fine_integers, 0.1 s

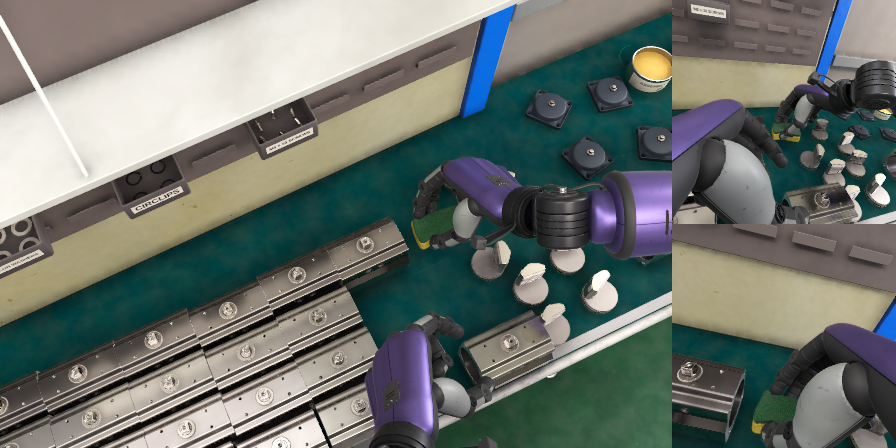R 840 -226 78, 12 37 -92, 97 -25 3, 43, tips 26 44 219, 42 112 220, 11 114 220, -17 71 113, -38 69 102. L 556 -95 212, -8 -70 -71, -100 8 3, 46, tips 26 -32 218, 26 -132 219, 11 -76 130, -17 -70 115, -37 -69 105. Camera 420 196 1322, 38 -18 -91, -50 -87 -3
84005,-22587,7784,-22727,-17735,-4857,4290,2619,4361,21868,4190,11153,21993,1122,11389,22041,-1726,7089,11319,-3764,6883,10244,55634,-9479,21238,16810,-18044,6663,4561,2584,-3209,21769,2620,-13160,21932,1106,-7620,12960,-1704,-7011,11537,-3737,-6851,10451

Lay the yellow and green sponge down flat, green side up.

83980,-22700,4683,-22800,-17715,-5026,2780,2623,5053,21754,4135,10790,21912,1088,10982,21920,-1731,7086,11321,-3654,6899,10167,55607,-9484,21179,16795,-18036,6653,4522,2593,-3221,21771,2595,-13175,21983,1101,-7589,12957,-1711,-7032,11536,-3697,-6851,10459
